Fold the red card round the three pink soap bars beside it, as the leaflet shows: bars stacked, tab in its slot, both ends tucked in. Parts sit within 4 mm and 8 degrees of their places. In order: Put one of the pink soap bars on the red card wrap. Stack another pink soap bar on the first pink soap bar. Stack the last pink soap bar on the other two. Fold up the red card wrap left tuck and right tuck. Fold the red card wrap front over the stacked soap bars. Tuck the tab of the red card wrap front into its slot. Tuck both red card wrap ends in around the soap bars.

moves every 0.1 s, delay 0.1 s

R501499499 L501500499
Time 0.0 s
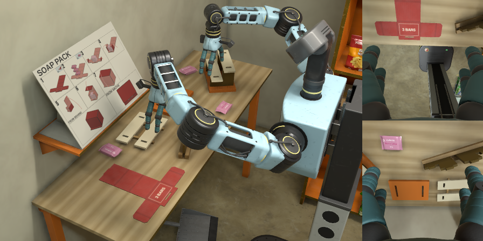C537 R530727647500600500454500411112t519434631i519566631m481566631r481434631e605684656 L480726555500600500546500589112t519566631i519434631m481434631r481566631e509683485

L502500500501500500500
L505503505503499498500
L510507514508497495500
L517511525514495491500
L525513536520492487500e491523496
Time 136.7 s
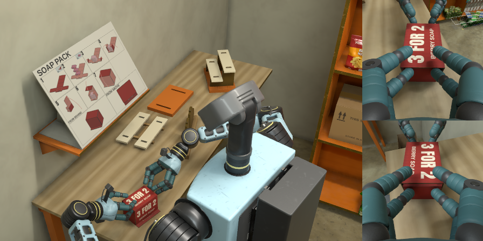C537 R471781527438547437429500570027t519479632i519521631m481521631r481479631e580741569 L451781506562548562571500430026t519521631i519479631m481479631r481521631e454770406

Rr500499500 Lr500501500
hold
R498499497 Lm500501500r500501501
R497499496m500501501
hold
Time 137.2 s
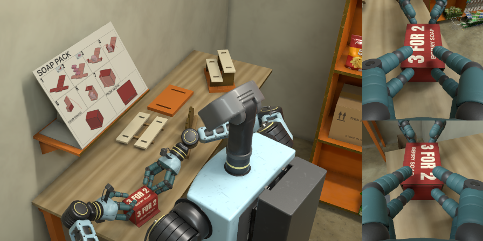C537 R471781526438547437429500570027t519479632i519521631m481521631r481479631e580741569 L451781506562548563571500430026t519521631i519479631m481479631r481521631e454770406

hold
R500500498
hold
Lm500499501
hold
R504499503m500501500 L498498496
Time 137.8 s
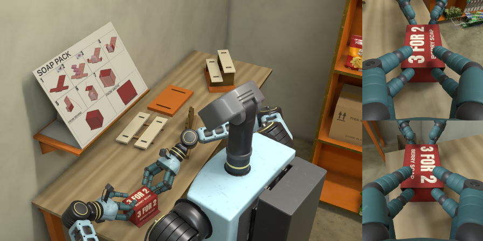C537 R470781526438547437429500570027t519479632i519521631m481521631r481479631e579741569 L451781506562548563571500430026t519521631i519479631m481480631r481521631e454770406

R510497508501500499500r500498500 L492496490499500502500t500501500i500499500m500498500
R517494516503500498500t500493499i500507500m500507499r500493500 L485494482497500503500t500508500i500492500m500490500r500508500
R523492522504500497500t500496499i500503500m500503499r500497500 L479492476496500503500t500505500i500496500m500495500r500504500
R527491527504500497500t500489500i500511500m500511500r500489500 L475491473497500503500t500510500i500489500m500490500r500511500
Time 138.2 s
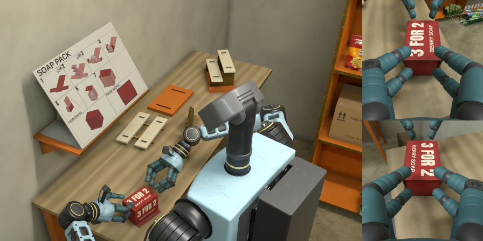C537 R474780529439549438429500571033t519475631i519524631m481524631r481475631e582739569 L447780502561550562571500430034t519525631i519475631m481474632r481525632e453768404

R529491529503500497500t500492500i500508500m500507500r500493500 L473491472497500503500i500493500r500507500
R528492527503500497500t500489500i500512500m500512500r500488500 L475492473497500503500t500510500i500489500m500489500r500511500
R525493524502499497500t500489500i500513500m500513500r500487500 L478493476t500512500i500488500m500488500r500512500
R518495517502499498500t500491500 L484495482498501502500i500490500
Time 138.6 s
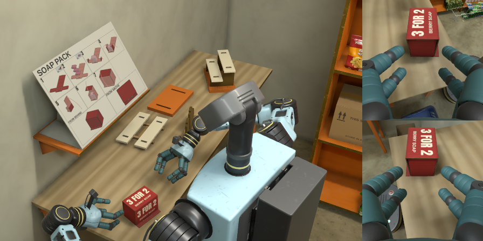C537 R483777538440554440429500571051t519466631i519533631m481533631r481467631e591732569 L439777494559554560572500430050t519534631i519467631m481467632r481533632e450764399

Rr500494500
R504498503
R501499500
hold
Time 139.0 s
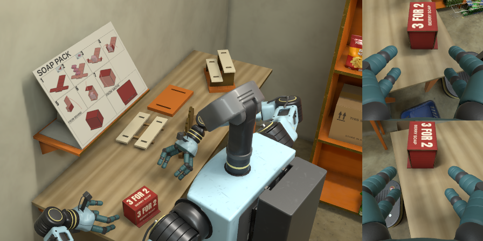C537 R488776543442556441429500570069t519457631i519543631m481543631r481458631e594729568 L435776489558556559571500430069t519543631i519458631m481458632r481542632e448762398

hold
hold
hold
hold
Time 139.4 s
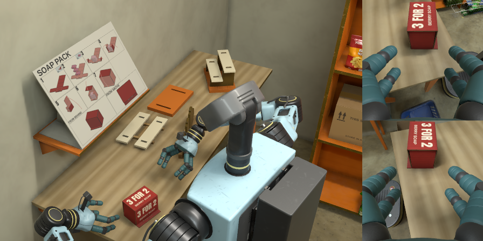C537 R488776543442556441429500570070t519457631i519543631m481543631r481457631e594729568 L435776489558556559571500430069t519543631i519458631m481458632r481542632e448762398

hold
hold
hold
hold
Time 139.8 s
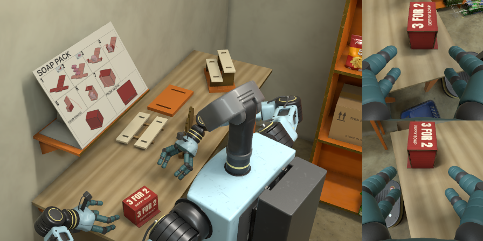C537 R487776543442556441429500570070t519457631i519543631m481543631r481457631e594729568 L435776489558556559571500430069t519543631i519458631m481458632r481542632e448762398

done
